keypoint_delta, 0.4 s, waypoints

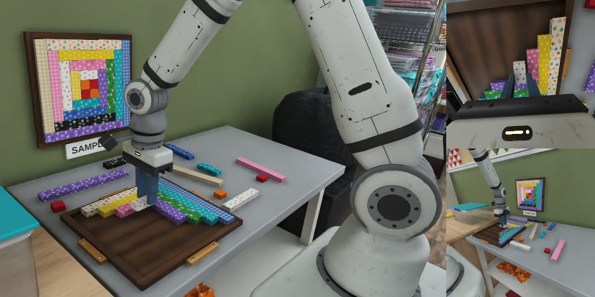R -132 383 640, 0 100 0, -76 0 65, 24. Base. Camera 434, 4 37 93, 100 -9 0

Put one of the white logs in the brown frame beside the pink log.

R500519503496499504504499497
